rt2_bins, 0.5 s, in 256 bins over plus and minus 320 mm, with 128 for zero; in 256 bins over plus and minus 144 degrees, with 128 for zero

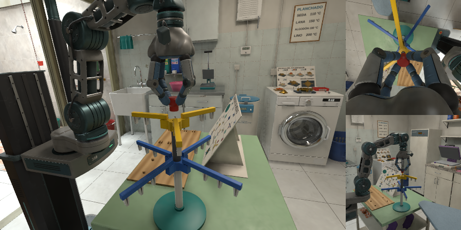R 555 -107 380, 0 0 -100, -81 59 1, 27, tips 0 -23 156, 23 0 156, 0 23 157, -23 0 157. Base. Camera 676 -520 471, -28 91 -30, 96 28 -5

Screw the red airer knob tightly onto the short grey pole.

0 128 128 125 128 128 128 236 128 128 128 128 128 128 128 128 128 128 128 128 128 128 128
